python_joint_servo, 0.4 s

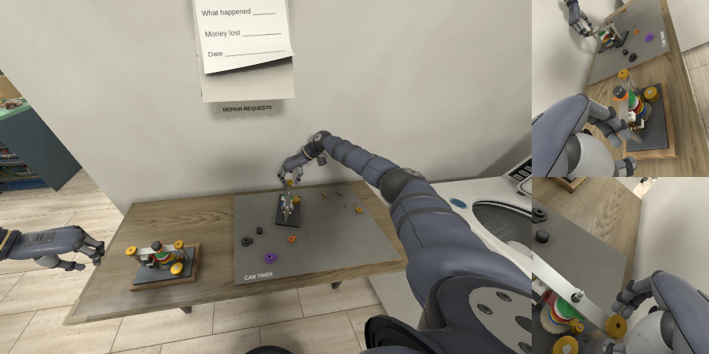R joints 71 45 -71 52 111 -70 -70, 638 -335 988, 0 0 -100, 38 93 0, 34, tips 15 23 124, 23 71 125, 6 71 125, -10 41 66, -22 39 59. L joints 76 74 -83 94 123 -65 -68, 482 329 1044, 1 -7 -100, -20 98 -7, 18, tips 15 -30 124, 24 -63 126, 6 -63 125, -10 -40 66, -21 -39 60. Torso joints 788. Base. Camera 129 -30 1509, 71 -27 -65, -35 -94 0
right.servo_j([1.232, 0.791, -1.243, 0.911, 1.942, -1.226, -1.228])
right.gripper.move(0.034)
right.move_thumb(0.015, 0.023, 0.124)
right.move_index(0.023, 0.071, 0.125)
right.move_middle(0.006, 0.071, 0.125)
right.move_ring(-0.010, 0.041, 0.066)
right.move_little(-0.022, 0.039, 0.059)
left.servo_j([1.326, 1.286, -1.440, 1.643, 2.154, -1.142, -1.192])
left.gripper.move(0.018)
left.move_thumb(0.015, -0.030, 0.124)
left.move_index(0.024, -0.063, 0.126)
left.move_middle(0.006, -0.063, 0.125)
left.move_ring(-0.010, -0.040, 0.066)
left.move_little(-0.021, -0.039, 0.060)
torso.move(0.788)
base.move(0.000, 0.000, 0.000)

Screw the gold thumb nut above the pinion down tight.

right.servo_j([1.232, 0.785, -1.243, 0.899, 1.941, -1.228, -1.234])
right.gripper.move(0.033)
left.servo_j([1.325, 1.286, -1.440, 1.642, 2.155, -1.143, -1.192])
left.move_thumb(0.015, -0.030, 0.125)
left.move_index(0.024, -0.064, 0.126)
left.move_middle(0.006, -0.064, 0.125)
